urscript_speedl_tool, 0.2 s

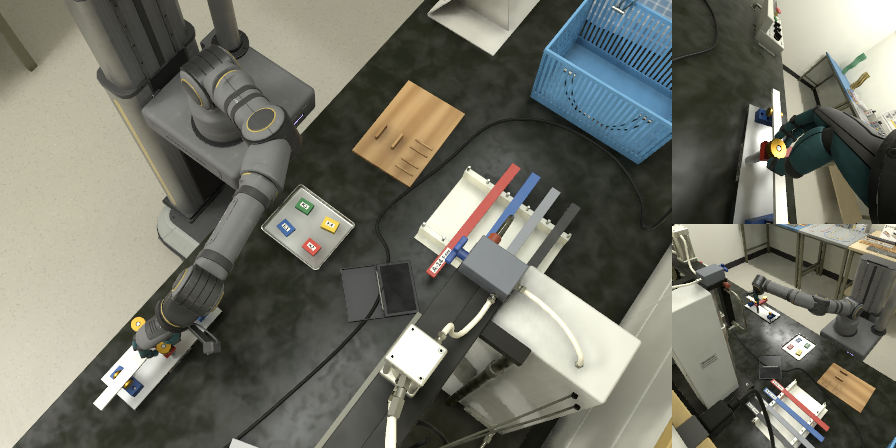R -307 1167 232, 1 100 0, -94 1 -33, 23, tips 11 21 104, 20 58 105, 5 56 104. Base. Camera 1222, 0 93 37, 100 0 0

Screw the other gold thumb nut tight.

speedl(in_tool([0.001, 0.002, 0.001, 0.01, 0.02, -2.06]), a=5)
rq_move(176)
set_thumb([0.000, 0.000, 0.000])
set_index([0.000, 0.006, 0.001])
set_middle([0.000, 0.000, 0.000])
set_base([0.000, 0.000, 0.00])
